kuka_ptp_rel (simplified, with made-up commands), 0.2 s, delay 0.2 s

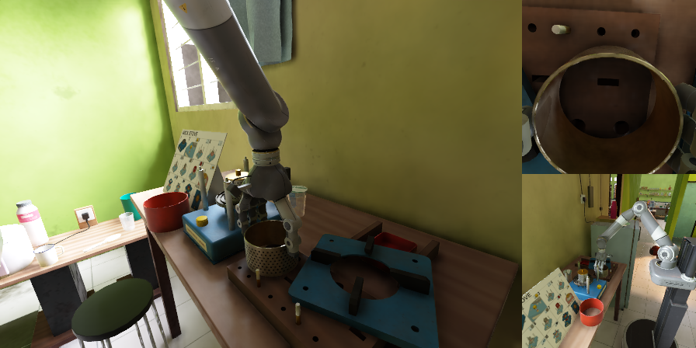R joints 34 41 29 105 -41 49 -84, 589 -105 103, 0 0 -100, 15 99 0, 122, tips 0 -75 175, 30 64 178, 0 71 178, -30 62 178. Torso joints 924. Base. Camera 233 -449 400, 67 69 -28, 70 -71 -7

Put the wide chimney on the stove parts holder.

PTP_REL {A1 0.01, A2 -0.04, A3 0.01, A4 0.05, A5 0.01, A6 -0.02, A7 0.02}
GRIP(132.2)
SET_thumb({thumb_x 0.0, thumb_y -4.3, thumb_z -0.1})
SET_index({index_x 0.0, index_y 3.8, index_z -0.1})
SET_middle({middle_x 0.0, middle_y 3.0, middle_z -0.1})
SET_ring({ring_x 0.0, ring_y 3.8, ring_z -0.1})
